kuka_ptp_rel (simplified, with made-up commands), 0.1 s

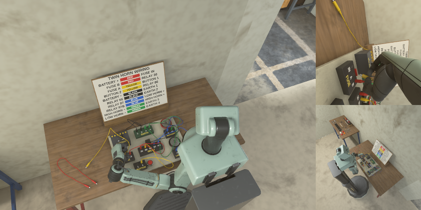R joints -65 0 110 -60 -100 18, 408 238 93, 25 -65 -72, 96 27 8, 0, tips 23 42 129, 25 65 131, 8 54 76, -14 51 67. Torso joints 690. Base. Camera -249 327 1574, 51 -22 -83, -35 -93 3

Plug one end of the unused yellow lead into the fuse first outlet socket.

PTP_REL {A1 0.02, A2 -0.26, A3 -0.55, A4 0.13, A5 0.43, A6 0.70}
GRIP(0.4)
SET_thumb({thumb_x -0.1, thumb_y -1.0, thumb_z 0.0})
SET_index({index_x 0.0, index_y 2.0, index_z 1.0})
